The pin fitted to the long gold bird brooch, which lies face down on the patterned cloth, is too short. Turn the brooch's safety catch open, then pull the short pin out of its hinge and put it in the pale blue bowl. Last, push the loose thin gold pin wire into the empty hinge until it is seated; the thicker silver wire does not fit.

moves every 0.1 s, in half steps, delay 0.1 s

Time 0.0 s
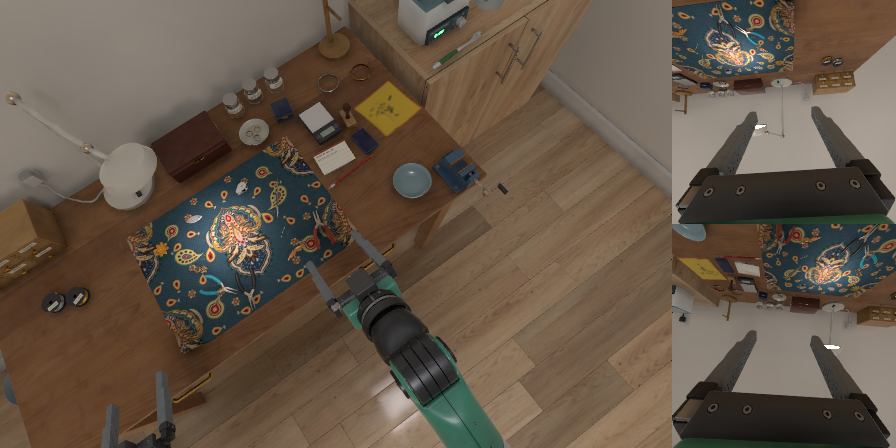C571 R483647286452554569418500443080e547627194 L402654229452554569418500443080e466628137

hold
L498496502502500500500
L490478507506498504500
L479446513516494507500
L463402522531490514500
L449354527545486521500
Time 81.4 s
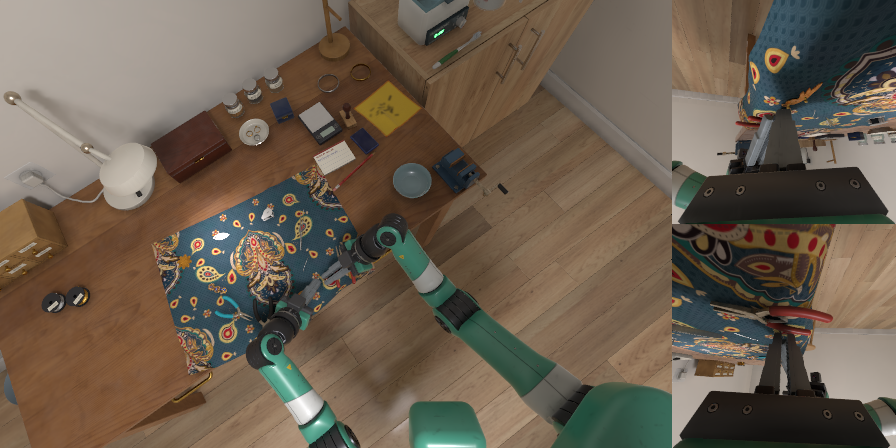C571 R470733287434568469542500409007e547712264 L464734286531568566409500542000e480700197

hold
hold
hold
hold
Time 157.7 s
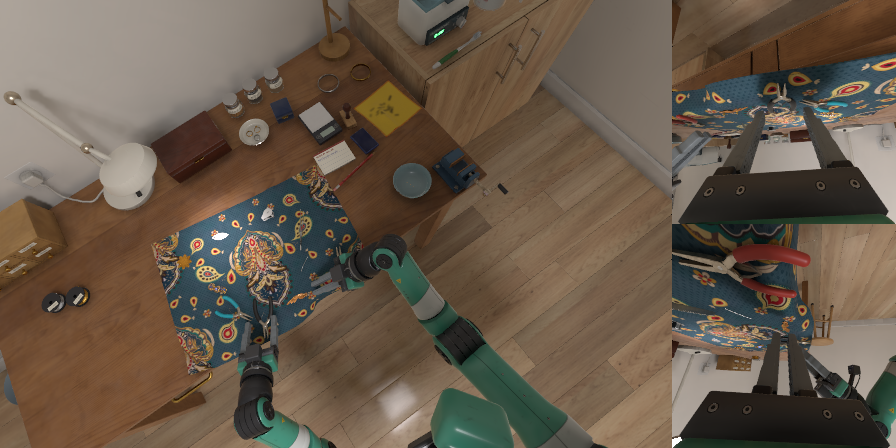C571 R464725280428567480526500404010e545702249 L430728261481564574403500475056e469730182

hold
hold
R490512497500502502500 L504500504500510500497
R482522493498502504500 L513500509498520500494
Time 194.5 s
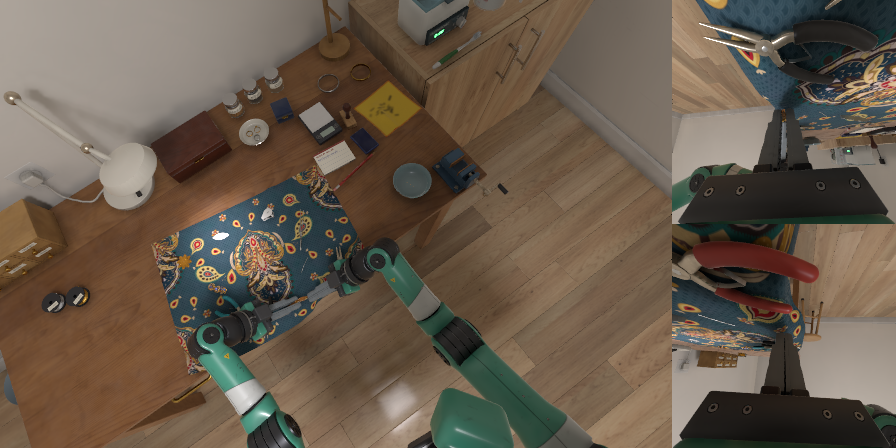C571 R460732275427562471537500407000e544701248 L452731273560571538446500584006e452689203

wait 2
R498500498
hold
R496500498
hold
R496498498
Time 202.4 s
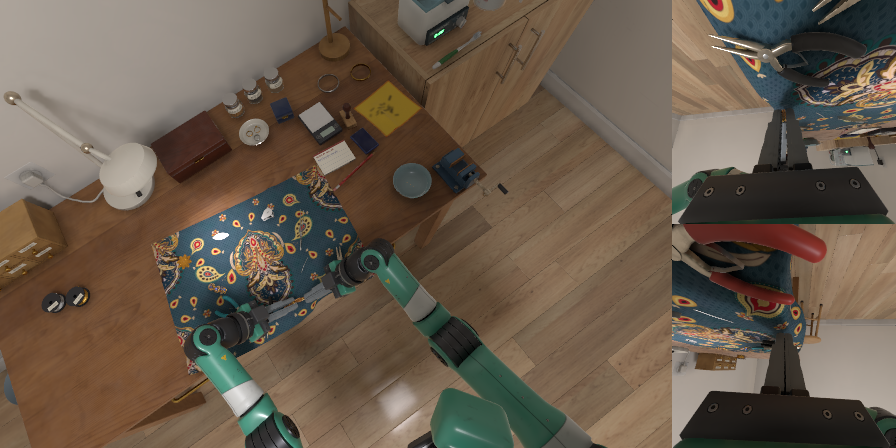C571 R458731274429564471537500407000e542699248 L450731272558572538445500584006e452689203

R483494491
hold
R481494491
hold
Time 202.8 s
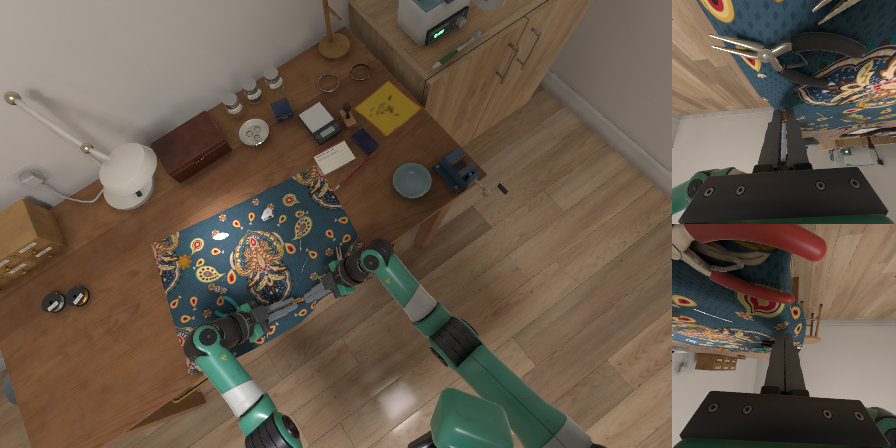C571 R458731274429564471537500407000e541698248 L450731272558572538445500584006e452689203

hold
R483494491
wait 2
R481494489
R481492489
R479492489
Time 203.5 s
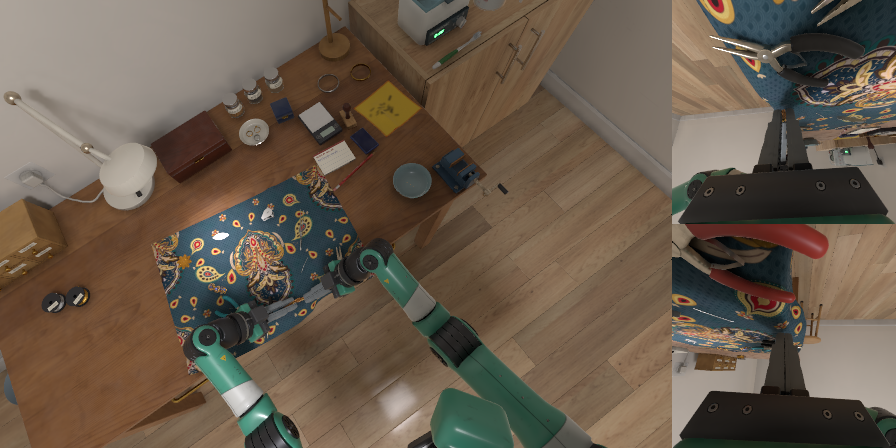C571 R458731274429565471537499407000e541698248 L450731272558572539445499584006e452688202

hold
hold
hold
R481494489
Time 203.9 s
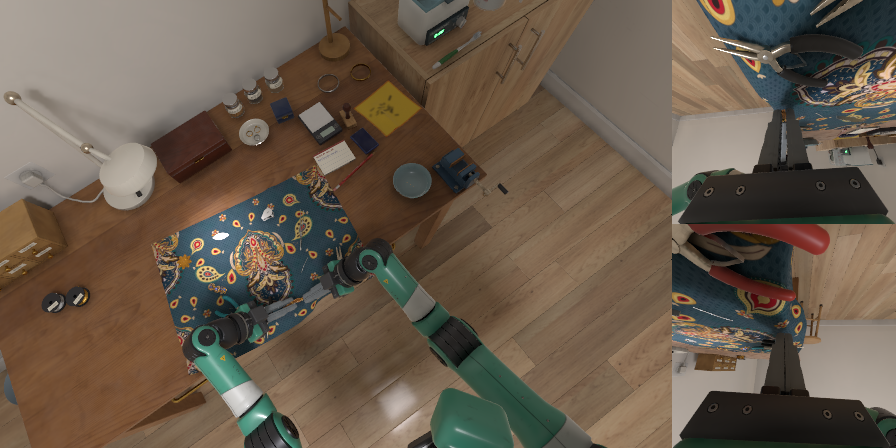C571 R457731274429565471537499407000e541697248 L449730272558572539445499584006e451688202

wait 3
R479492487
hold
R477492487
hold
hold
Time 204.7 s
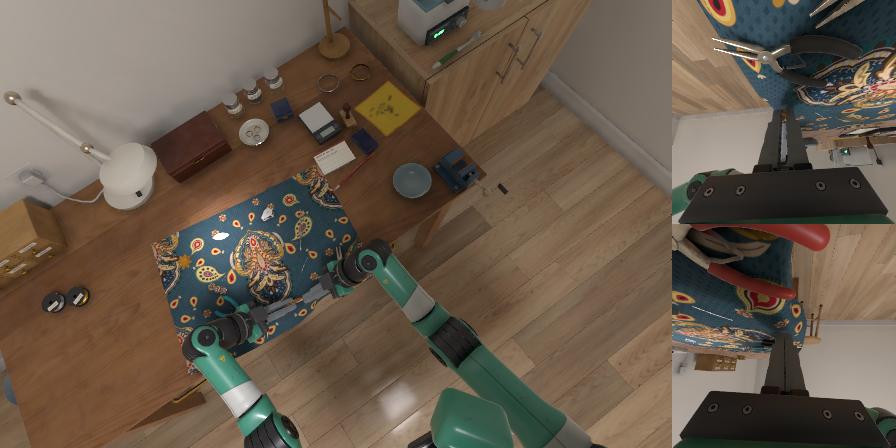C571 R457731274430565471537499407000e541697248 L449730272558572539445499584006e451688202

hold
hold
R477492487
hold
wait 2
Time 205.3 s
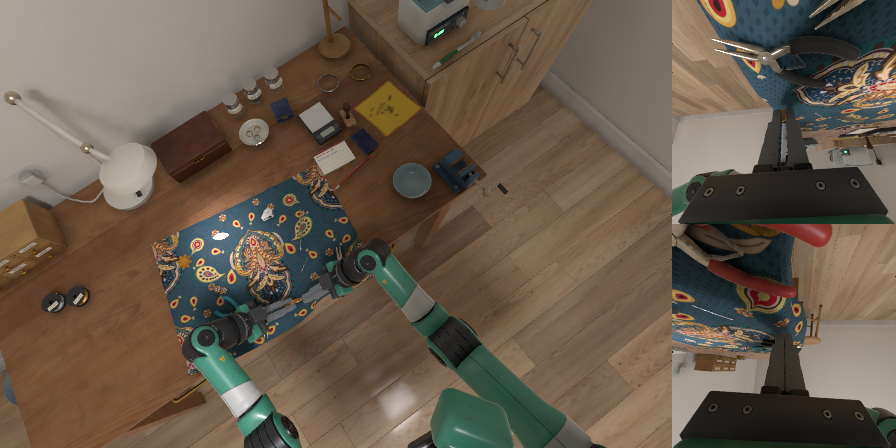C571 R457731274430565471537499407000e540697248 L449730272558572539445499583006e451688202

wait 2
R483494489
R487496491
R492498492
R496498494
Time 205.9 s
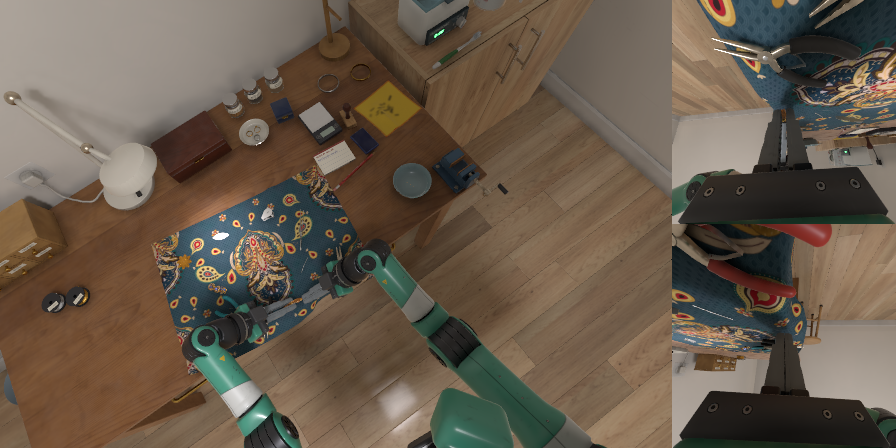C571 R457731274430565471537500407000e541697248 L449730272558572539445499584006e451688202

R498500496
R500500498
R502500500
R504500500
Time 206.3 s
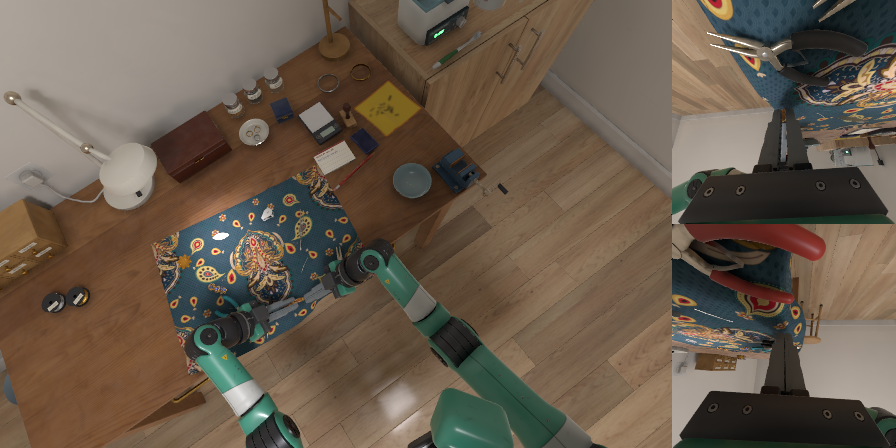C571 R458731274429565471537500407000e541699248 L451731272558572538446500584006e452689203

R504502502
R506502502
hold
R504500502
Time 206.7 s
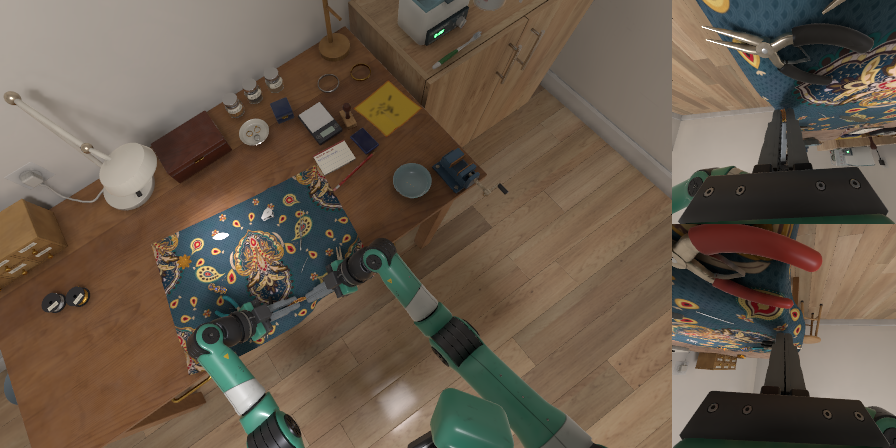C571 R459731275429564471537500407000e542700248 L452731272559571538446500584006e452689203

hold
hold
R500500500
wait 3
L500500500502500498500
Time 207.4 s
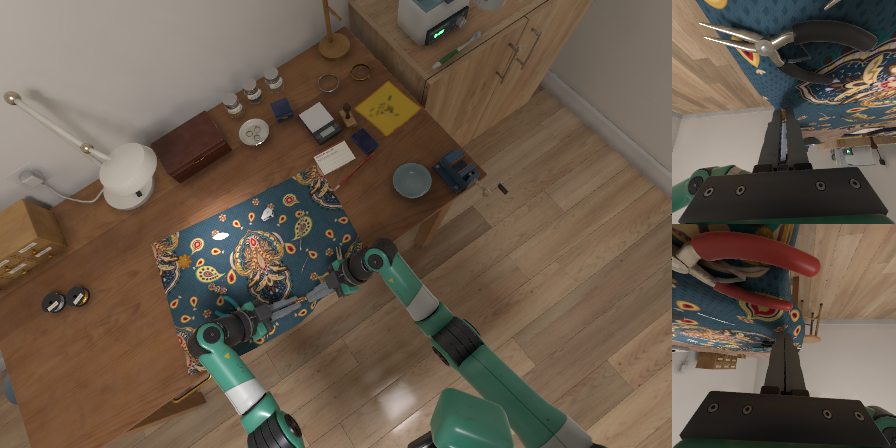C571 R460732275428564471537500407000e543700248 L452731273559571538446500584006e452689203

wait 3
R502500500
R504500502
R504502502500498502500
R504502504498496502500
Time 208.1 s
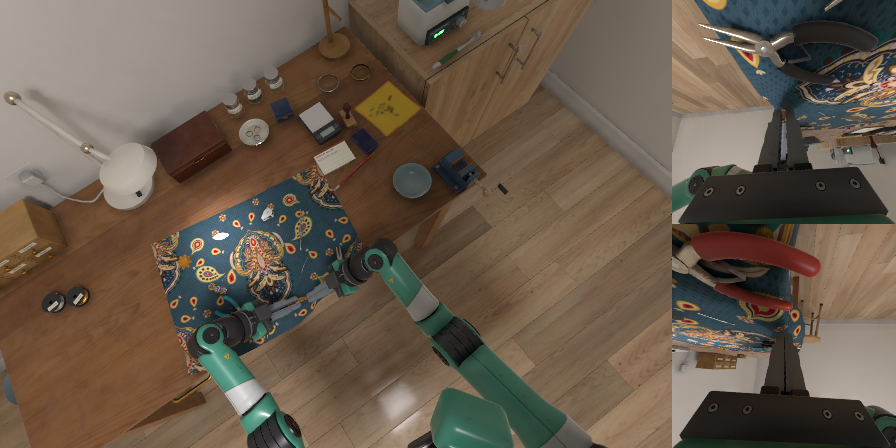C571 R460732275428563471537500407000e543700248 L452731273560571538446500584006e452689203

R502502504498494502500
R502502506
R504504506498496502500
R506504506500496502500
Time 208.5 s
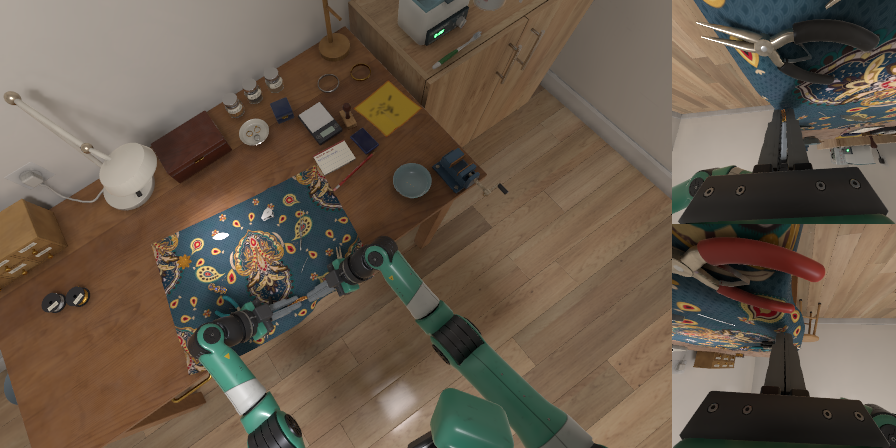C571 R460732275428563469539500408000e543698249 L452731273560570539446500584006e452689203

R504504504500496502500
R504504504
hold
R502504502500498500500
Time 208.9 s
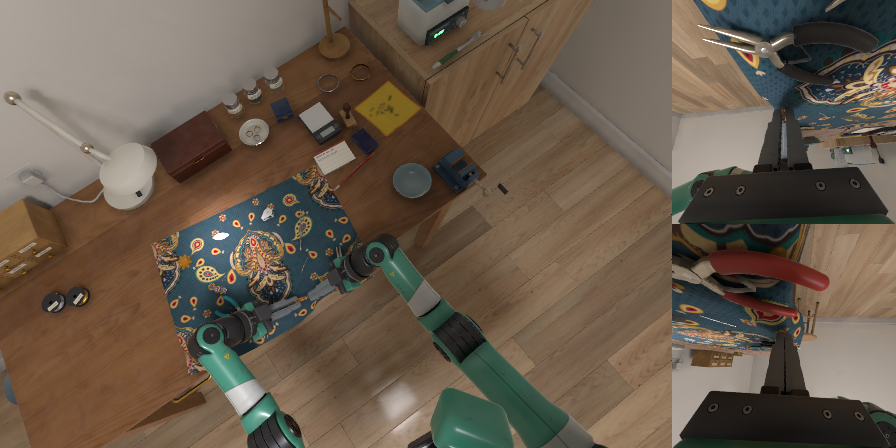C571 R461732276428562468541500409000e543697250 L452731273560570539446500584006e452689203

R502504502
hold
hold
hold
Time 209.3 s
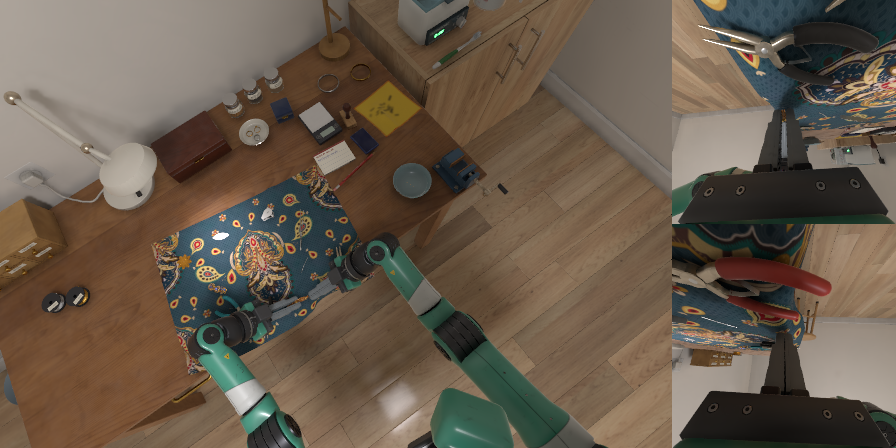C571 R461732277428561467542500409000e543696251 L452731273560571538446500584006e452689203

R500500498500500500500
hold
hold
hold
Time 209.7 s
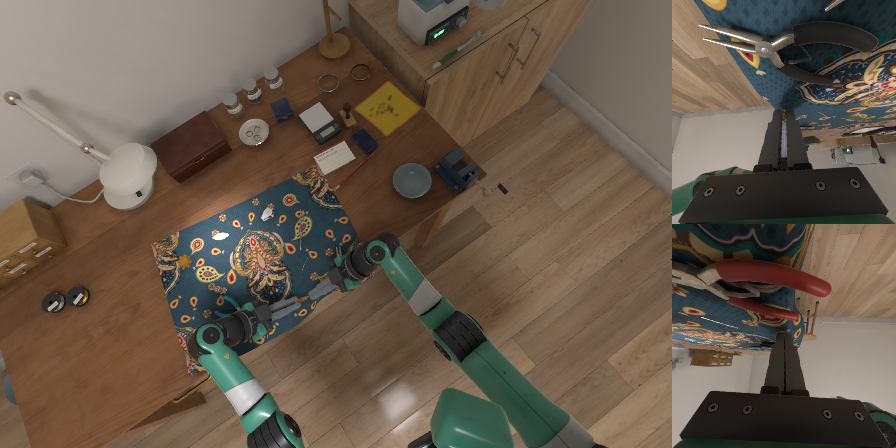C571 R461732277428561467542500409000e543696251 L452731273560570538446500584006e452689203

hold
R500500500
R502498500
R504498500
hold
R504498500
R504498500
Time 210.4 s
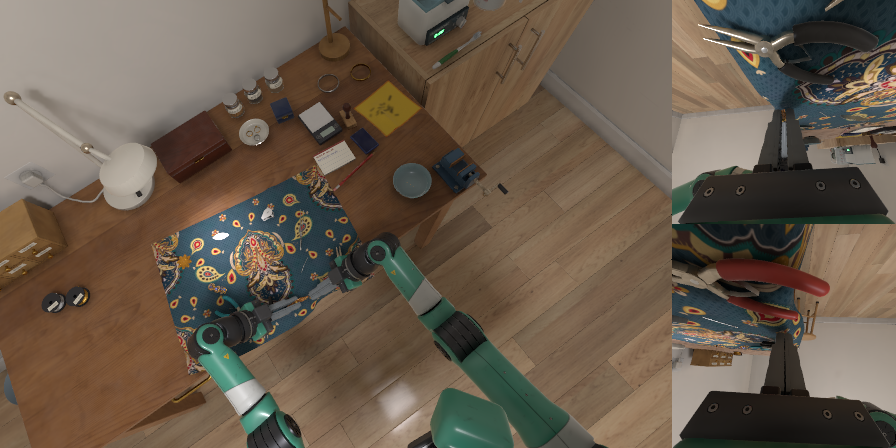C571 R461732276428561467542500409000e544697251 L452731273560570538446500584006e452689203

hold
R502500500
hold
hold
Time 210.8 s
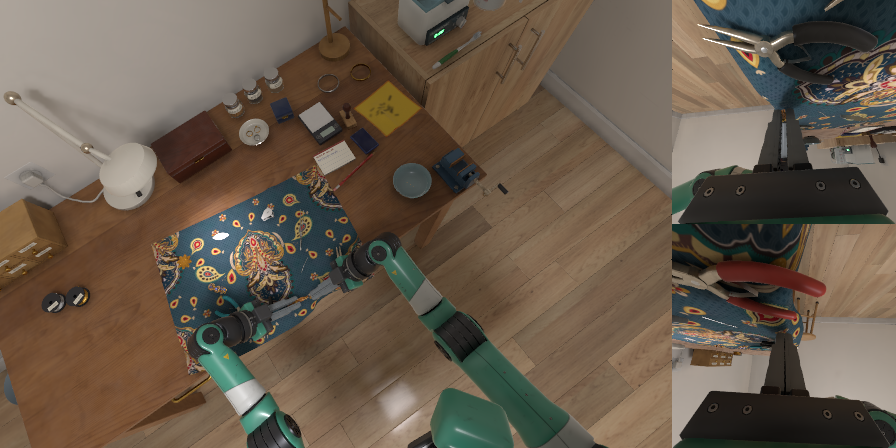C571 R462732276428561467542500409000e544697251 L452731273560570539446500584006e452689203

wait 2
R498500498
hold
R496502498
R496502498
hold
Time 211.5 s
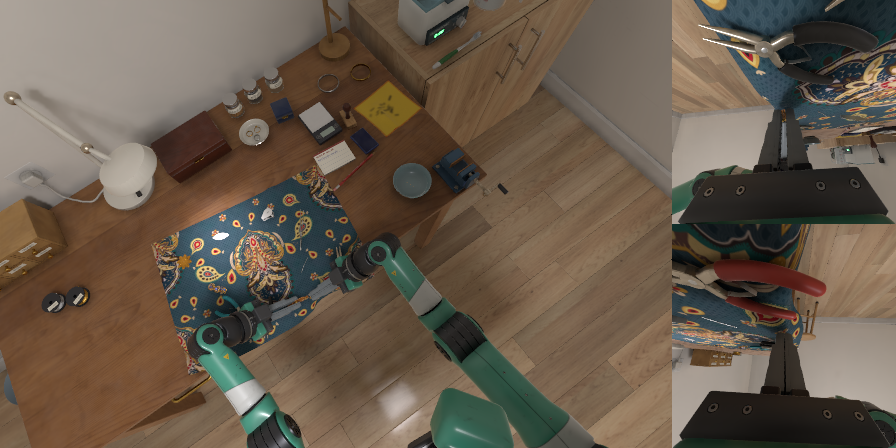C571 R462732276428561467542500409000e544697251 L452731273560570539446500584006e452689203

R498502498
R498502498
R498502498
R498502496
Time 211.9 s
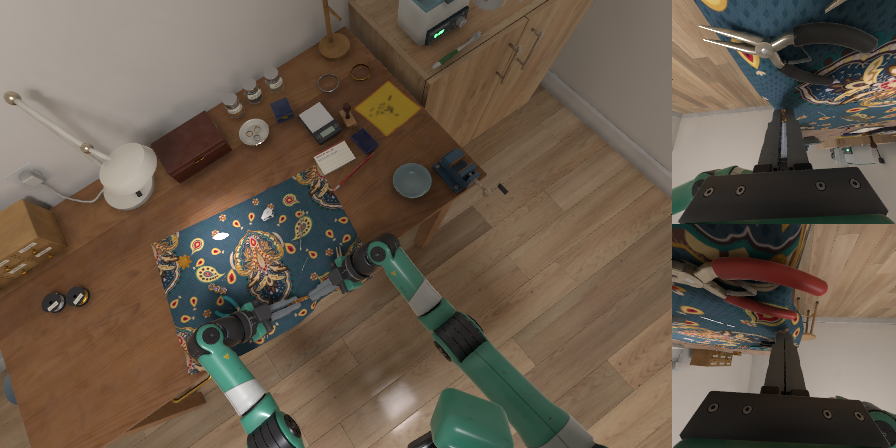C571 R461732276428561467542500409000e544697250 L452731273560570538446500584006e452689203

L500498500500500500500
R498502498
hold
hold
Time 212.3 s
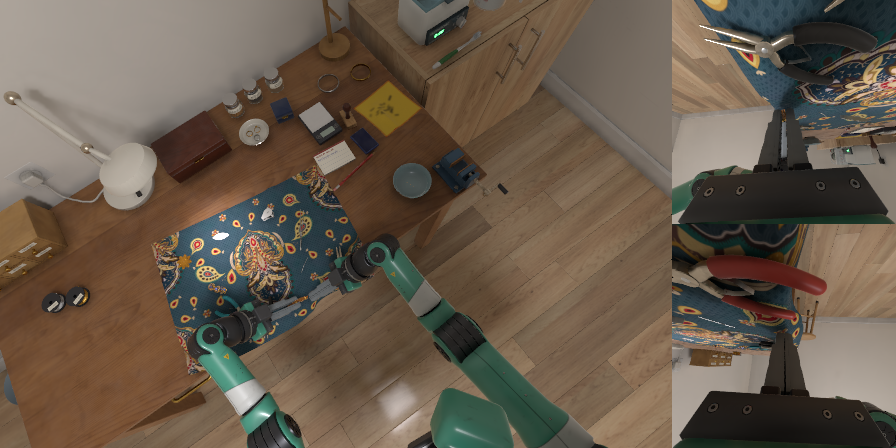C571 R461732276428561467542500409000e544698250 L452731273559571538446500584006e452689203

hold
hold
hold
R498500500
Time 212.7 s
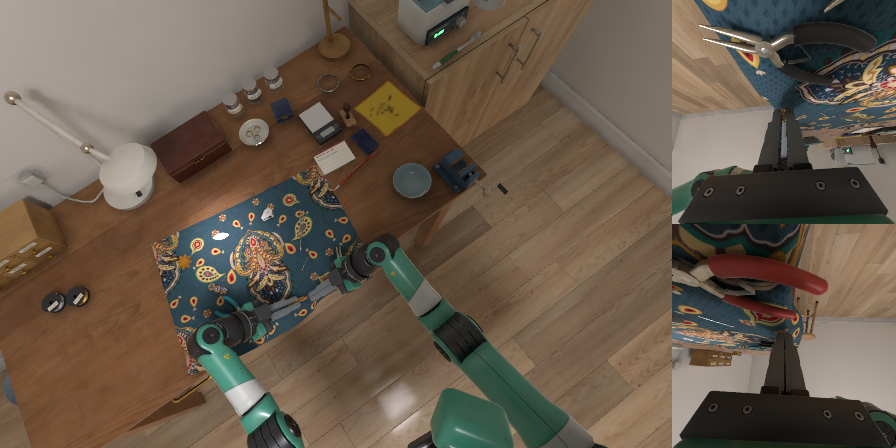C571 R461732276428561467542500409000e543697250 L452731273559571538446500584006e452689203

hold
R496500500
hold
R496502500 L502500500
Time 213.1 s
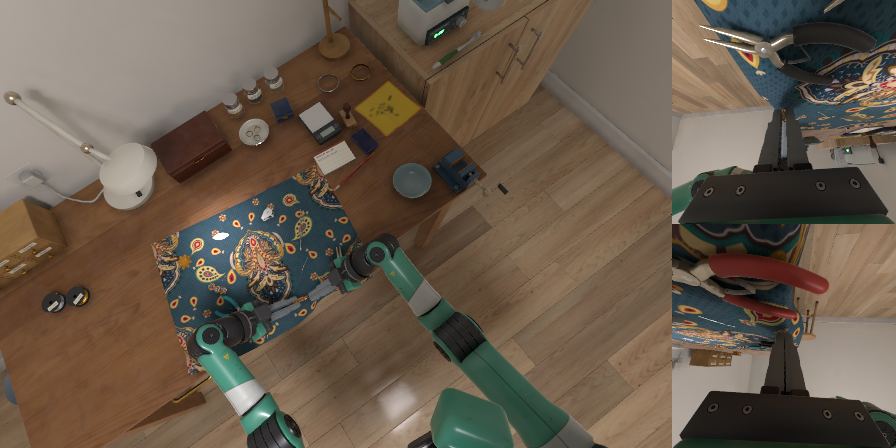C571 R461732276428561467542500409000e543697250 L452731273559571539446500584006e452689203

R494502500
hold
hold
R496500498
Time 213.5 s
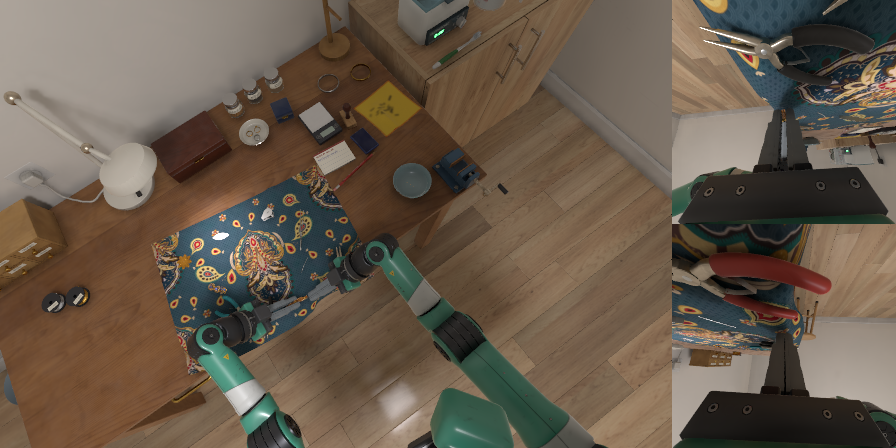C571 R460732276428561467542500409000e543696251 L451731273559571539445499584006e452689203

hold
hold
hold
hold
hold
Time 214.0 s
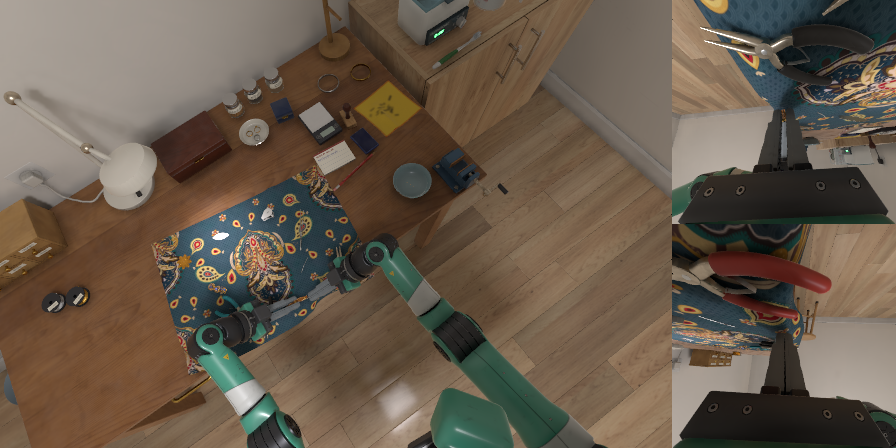C571 R460732276428561467542500409000e543696251 L451731273559571539445499584006e452690203

L504500500502500496500
hold
R500502500 L502500500502500494500
L502500500502500494500
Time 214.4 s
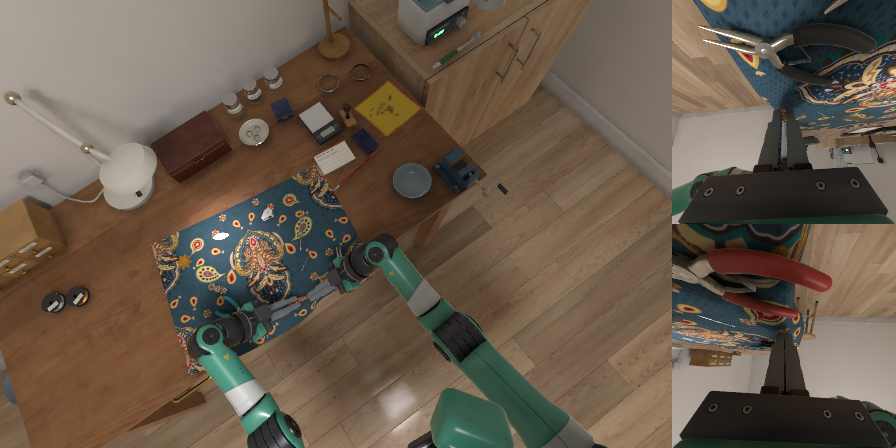C571 R460732276428561467542500409000e543696250 L452731273560570539445500584006e452690203

L502500500504500494500
hold
R500502500 L502500500504500496500
L502500500504500496500
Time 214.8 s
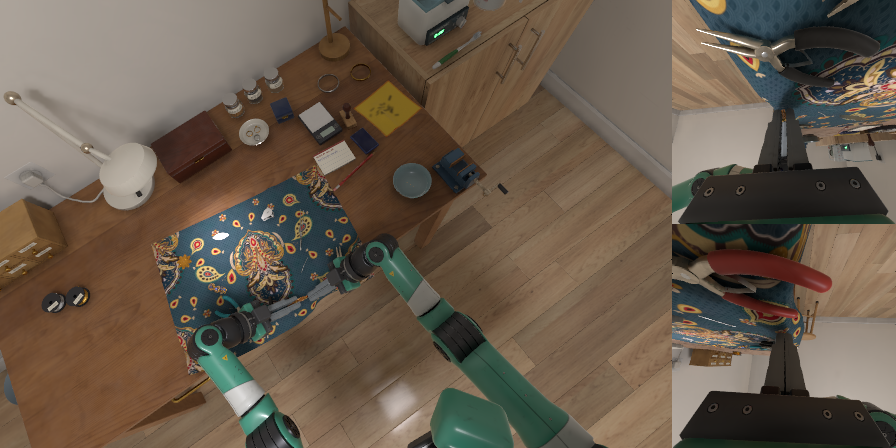C571 R460732276428561467542500409000e543696250 L452732273561568540445500584006e452689202

L502500500504500494500
hold
hold
hold
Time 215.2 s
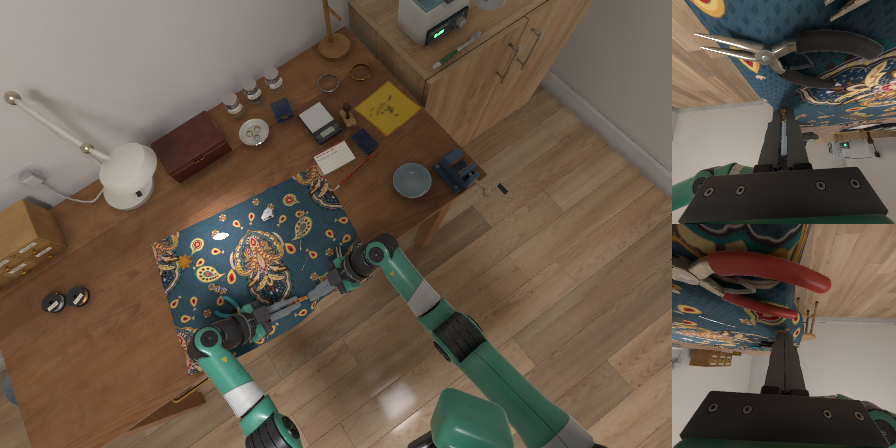C571 R460732276428561467542500409000e543696250 L452732273563566541445500584006e451690202

hold
hold
L500498498500500500500
L500498498498500502500
hold
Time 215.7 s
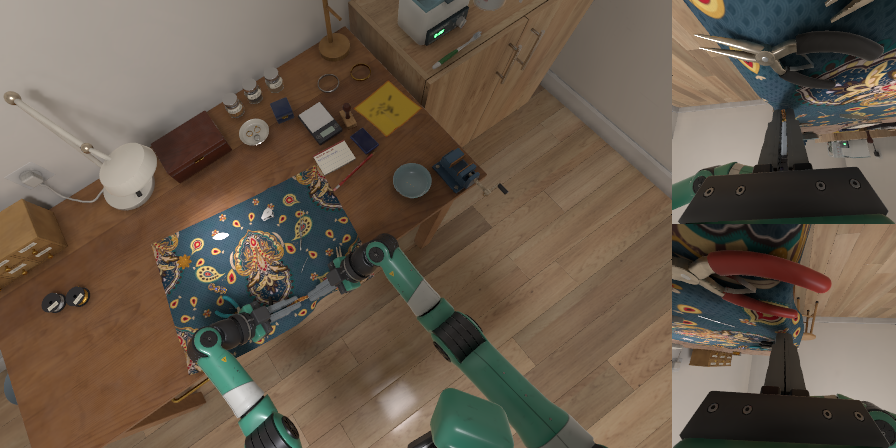C571 R460732276428561467542500409000e543696250 L452732273563566541445500584006e451690202

R500502502 L500498500498500502500
R502502502
hold
R504502504
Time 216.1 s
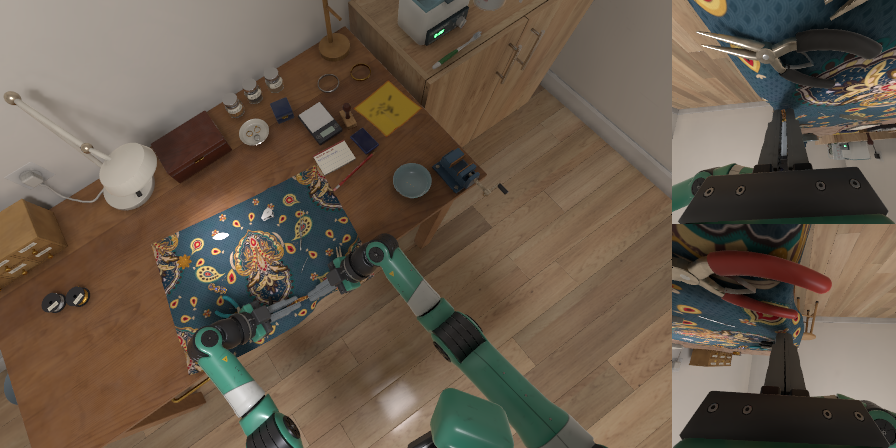C571 R460732276428561467542500409000e543696250 L452732273562567541445500583006e452690202

R506502504 L500498498
R506504504
R506504504
R506504504
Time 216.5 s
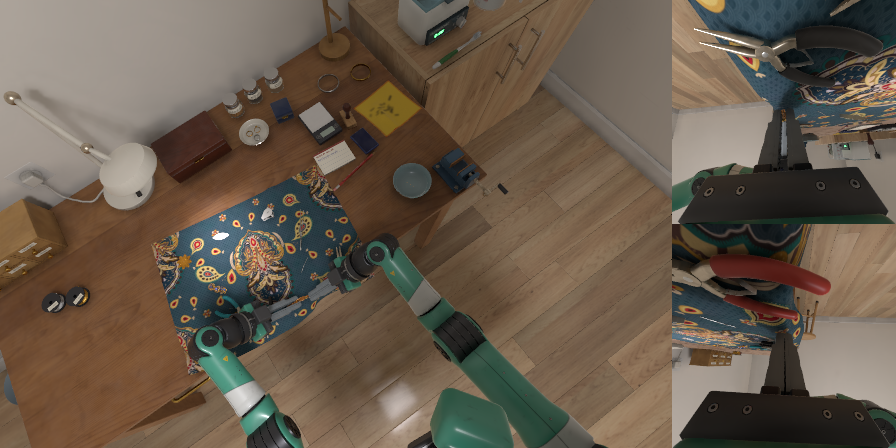C571 R461732276428561467542500409000e543697251 L452732273562567541445500584006e452691202

R506504504
R506504504
R506504504
hold
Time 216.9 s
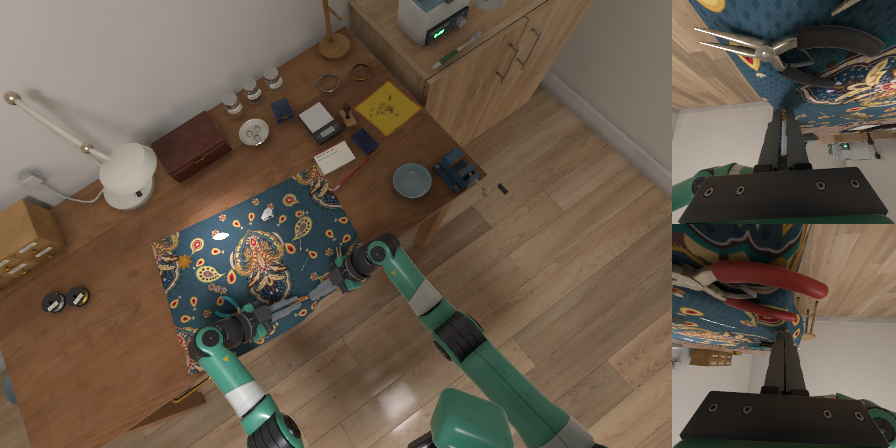C571 R461733276428561467542500409000e544697251 L452732273562567541445500584006e452691202

R504502504
hold
hold
hold
R504502502
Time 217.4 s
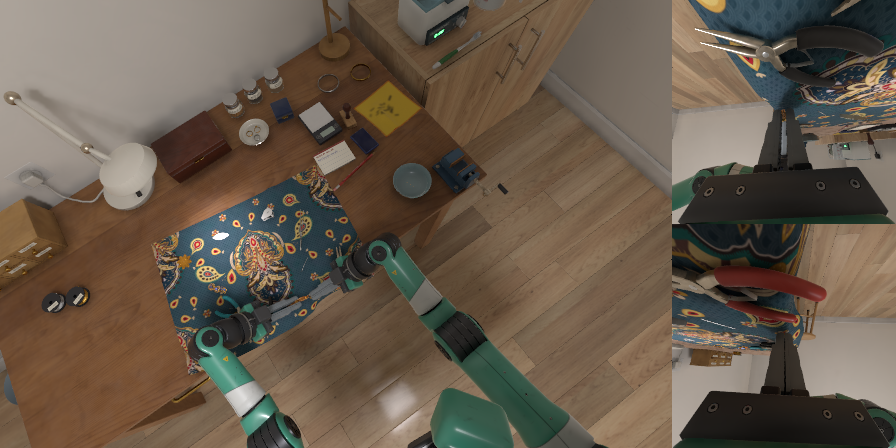C571 R462733276428561467542500409000e544697251 L452732273562567541445500583006e452691202

R506502502
R508502502
R508502502
R506502502
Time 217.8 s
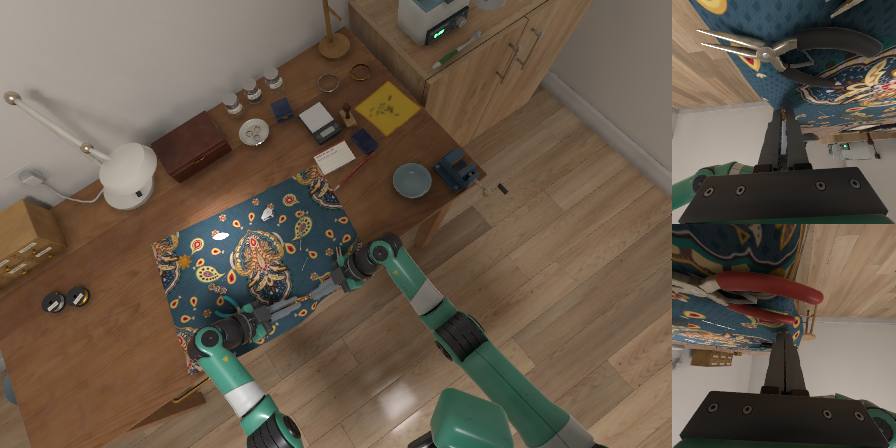C571 R463733277428561467542500409000e544698251 L452732273562567541445500584006e452691202

R506502502
R506502502
R508502504
R508502504
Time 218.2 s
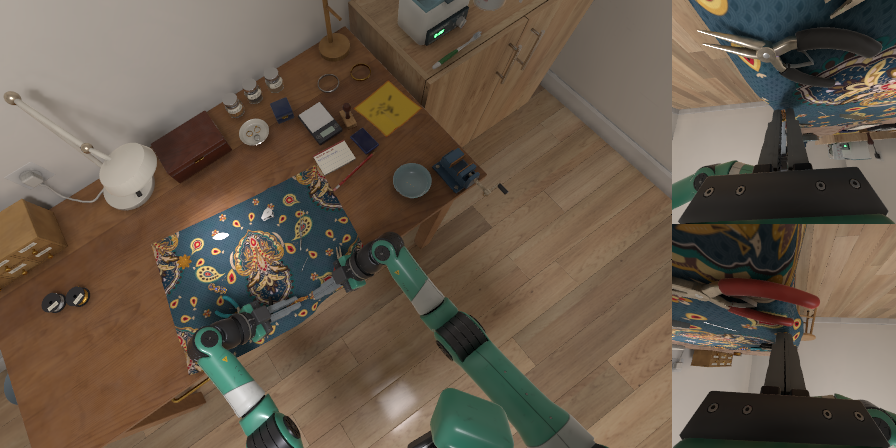C571 R464733277428561467542500409000e545699251 L452731273562567541445500584006e452691202

R506502504
R504502504
R504502502
hold
